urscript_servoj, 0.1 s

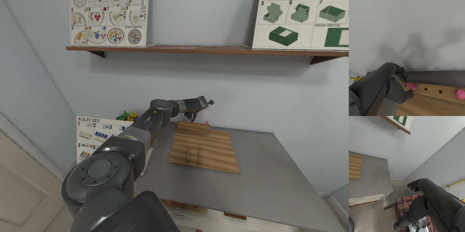R joints 126 49 -63 103 96 -116 55, 352 -233 587, 0 0 -100, 100 0 0, 96, tips 15 -12 123, 21 106 124, 4 106 125, -13 107 122, -28 104 102. L joints 79 42 -93 43 54 -72 87, 603 534 120, 0 0 -100, -26 -97 0, 24, tips 15 -27 125, 24 -66 126, 6 -66 125, -10 -41 66, -21 -40 59. Torso joints 390. Base. Head 50 35. Camera 48 68 659, 52 63 -58, 77 -64 0
servoj([2.2025, 0.8629, -1.1005, 1.7969, 1.6757, -2.0175, 0.9587]) # right
rq_move(0) # right
set_thumb([0.015, -0.012, 0.123]) # right
set_index([0.021, 0.106, 0.124]) # right
set_middle([0.004, 0.106, 0.125]) # right
set_ring([-0.013, 0.107, 0.122]) # right
set_little([-0.028, 0.104, 0.102]) # right
servoj([1.3826, 0.7244, -1.6187, 0.7522, 0.9362, -1.2531, 1.5224]) # left
rq_move(191) # left
set_thumb([0.015, -0.027, 0.125]) # left
set_index([0.024, -0.066, 0.126]) # left
set_middle([0.006, -0.066, 0.125]) # left
set_ring([-0.010, -0.041, 0.066]) # left
set_little([-0.021, -0.040, 0.059]) # left
set_torso([0.390])
set_base([0.000, 0.000, 0.0000])
set_head([0.8797, 0.6194])

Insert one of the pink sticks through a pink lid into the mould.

servoj([1.3492, 0.7038, -1.6133, 0.7149, 0.9292, -1.2185, 1.5283]) # left
rq_move(190) # left
set_middle([0.006, -0.067, 0.125]) # left
set_base([0.000, 0.000, -0.0002])
